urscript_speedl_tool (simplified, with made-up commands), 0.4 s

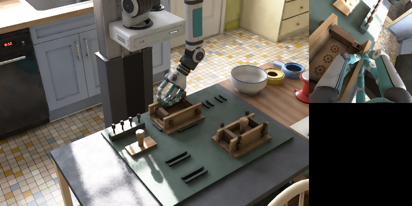R 16 877 1267, -57 73 -37, -32 22 92, 14, tips 0 -13 146, 19 -6 145, 7 10 146, -10 16 145, -17 -7 146. Base. Camera 956, -1 57 82, 100 2 0

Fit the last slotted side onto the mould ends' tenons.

speedl(in_tool([-0.012, -0.036, 0.000, 0.02, 0.00, 0.01]), a=5)
rq_move(255)
set_thumb([0.000, 0.000, 0.000])
set_index([0.000, 0.000, 0.000])
set_middle([0.000, 0.000, 0.000])
set_ring([0.000, 0.000, 0.000])
set_little([0.000, 0.000, 0.000])
set_base([0.000, 0.000, 0.000])
